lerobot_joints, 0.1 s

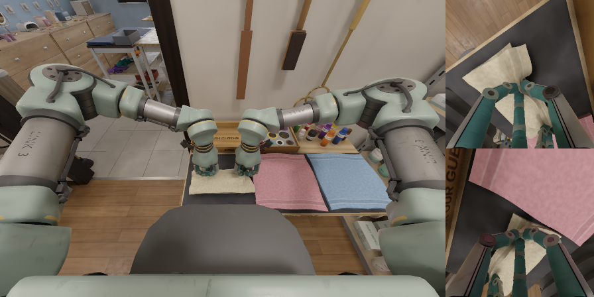R joints 97 26 -110 115 -117 85 64, 422 -87 37, 0 0 -100, -100 0 0, 4, tips 0 -9 146, 9 7 147, -9 5 147. L joints 100 20 -114 113 -112 79 69, 421 59 38, 0 0 -100, 100 0 0, 1, tips 0 9 147, 3 -7 146, -7 -6 147. Torso joints 268. Base. Head 0 49. Camera 104 0 540, 66 0 -75, 0 -100 0
{"right_j1.pos": 96.7, "right_j2.pos": 25.8, "right_j3.pos": -110.0, "right_j4.pos": 115.1, "right_j5.pos": -116.9, "right_j6.pos": 85.4, "right_j7.pos": 63.7, "right_grip.pos": 3, "right_thumb_x.pos": 0.0, "right_thumb_y.pos": -8.8, "right_thumb_z.pos": 146.1, "right_index_x.pos": 9.4, "right_index_y.pos": 6.6, "right_index_z.pos": 147.2, "right_middle_x.pos": -8.6, "right_middle_y.pos": 5.3, "right_middle_z.pos": 147.4, "left_j1.pos": 100.4, "left_j2.pos": 20.1, "left_j3.pos": -114.4, "left_j4.pos": 113.2, "left_j5.pos": -111.7, "left_j6.pos": 79.3, "left_j7.pos": 68.7, "left_grip.pos": 1, "left_thumb_x.pos": 0.0, "left_thumb_y.pos": 9.4, "left_thumb_z.pos": 147.2, "left_index_x.pos": 3.4, "left_index_y.pos": -6.6, "left_index_z.pos": 145.8, "left_middle_x.pos": -7.4, "left_middle_y.pos": -5.7, "left_middle_z.pos": 147.4, "t1.pos": 267.8, "forward.pos": 0.0, "left.pos": 0.0, "turn_left.pos": 0.0, "pan.pos": 0.0, "tilt.pos": 48.6}

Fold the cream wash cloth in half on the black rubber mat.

{"right_j1.pos": 97.4, "right_j2.pos": 26.4, "right_j3.pos": -109.9, "right_j4.pos": 115.4, "right_j5.pos": -116.4, "right_j6.pos": 85.8, "right_j7.pos": 63.2, "right_grip.pos": 26, "right_thumb_x.pos": 0.0, "right_thumb_y.pos": 19.2, "right_thumb_z.pos": 126.2, "right_index_x.pos": -25.4, "right_index_y.pos": -14.4, "right_index_z.pos": 114.2, "right_middle_x.pos": 27.4, "right_middle_y.pos": -15.6, "right_middle_z.pos": 113.2, "left_j1.pos": 101.0, "left_j2.pos": 20.3, "left_j3.pos": -114.2, "left_j4.pos": 113.4, "left_j5.pos": -111.2, "left_j6.pos": 79.7, "left_j7.pos": 68.3, "left_grip.pos": 29, "left_thumb_x.pos": 0.0, "left_thumb_y.pos": -21.5, "left_thumb_z.pos": 124.7, "left_index_x.pos": -26.4, "left_index_y.pos": 15.7, "left_index_z.pos": 114.3, "left_middle_x.pos": 28.5, "left_middle_y.pos": 16.3, "left_middle_z.pos": 112.5, "t1.pos": 267.9, "forward.pos": -0.1, "left.pos": 0.0, "turn_left.pos": 0.0, "pan.pos": -0.1, "tilt.pos": 48.6}
